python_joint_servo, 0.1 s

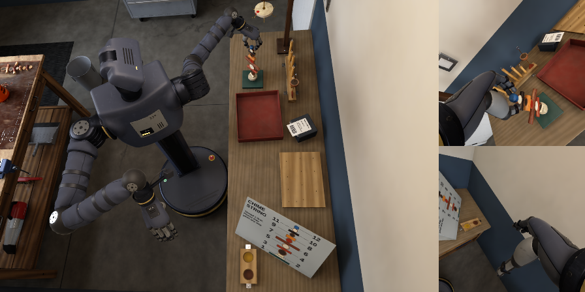R joints 93 31 -67 116 -115 105 -104, 496 -75 1363, 0 0 -100, 100 0 0, 96, tips 15 -12 123, 21 106 124, 4 106 125, -13 107 122, -28 104 102. L joints -50 7 116 78 74 -87 -58, -228 631 1093, 0 0 -100, -65 -76 1, 27, tips 15 -26 124, 23 -68 125, 7 -68 125, -10 -41 65, -21 -39 58. Torso joints 922. Camera 783 125 2424, -39 7 -92, 43 90 -12
right.servo_j([1.620, 0.535, -1.174, 2.020, -2.011, 1.835, -1.819])
right.gripper.move(0.096)
right.move_thumb(0.015, -0.012, 0.123)
right.move_index(0.021, 0.106, 0.124)
right.move_middle(0.004, 0.106, 0.125)
right.move_ring(-0.013, 0.107, 0.122)
right.move_little(-0.028, 0.104, 0.102)
left.servo_j([-0.870, 0.130, 2.028, 1.360, 1.294, -1.515, -1.015])
left.gripper.move(0.027)
left.move_thumb(0.015, -0.026, 0.124)
left.move_index(0.023, -0.068, 0.125)
left.move_middle(0.007, -0.068, 0.125)
left.move_ring(-0.010, -0.041, 0.065)
left.move_little(-0.021, -0.039, 0.058)
torso.move(0.922)

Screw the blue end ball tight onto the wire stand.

right.servo_j([1.620, 0.532, -1.175, 2.019, -2.012, 1.835, -1.817])
left.servo_j([-0.783, 0.049, 2.031, 1.573, 1.059, -1.380, -0.554])
left.move_index(0.024, -0.068, 0.125)
left.move_ring(-0.010, -0.041, 0.066)
left.move_little(-0.021, -0.039, 0.059)
